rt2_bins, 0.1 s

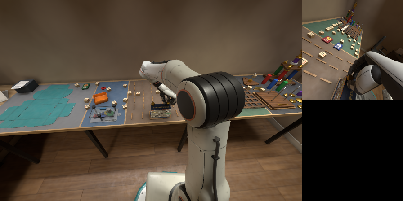R 586 59 878, 2 0 -100, 0 -100 0, 14, tips 21 48 176, 34 85 178, 9 82 177, -14 58 82, -31 59 74. Base. Camera 24 160 1433, 72 2 -69, 3 -100 0

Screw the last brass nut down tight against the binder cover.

0 128 129 128 128 127 85 255 128 128 128 128 128 128 128 128 128 128 128 128 128 128 127 128 128 128
